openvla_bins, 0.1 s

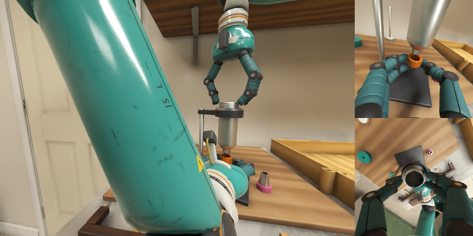R 122 -47 297, 0 99 13, 71 9 -70, 48, tips 0 -33 145, 12 33 146, -12 32 146. L 121 110 309, 47 5 88, 88 -12 -47, 21, tips 0 20 145, 12 -18 146, -12 -17 146. Base. Head -10 8. Camera 226, 0 -99 -14

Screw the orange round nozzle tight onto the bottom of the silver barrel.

128 129 127 128 128 128 94 128 124 129 128 131 129 128 130 129 129 127 129 128 128 128 13 128 128 128 128 128 128 128 128 128 128 128 128 128 128
